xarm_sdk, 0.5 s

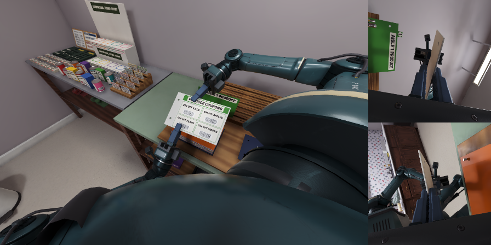R 380 -300 214, -2 88 -47, 21 -46 -87, 2. L 345 -203 147, 37 -78 51, -22 46 86, 12. Base. Head -35 49. Camera 93 -45 514, 54 -38 -75, -58 -81 0
right.set_servo_cartesian([380.4, -299.9, 213.9, -118.5, -10.0, 6.6])
right.set_gripper_position(13)
left.set_servo_cartesian([345.4, -203.0, 146.8, 59.6, 0.0, 25.3])
left.set_gripper_position(92)
base.move(0.0, 0.0, 0.0)
head.move(-35.5, 48.8)

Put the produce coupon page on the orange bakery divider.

right.set_servo_cartesian([380.0, -300.3, 215.1, -118.1, -9.9, 6.7])
right.set_gripper_position(0)
left.set_servo_cartesian([343.6, -198.0, 148.5, 59.8, -0.1, 25.4])
left.set_gripper_position(89)
base.move(0.0, 0.1, 0.0)
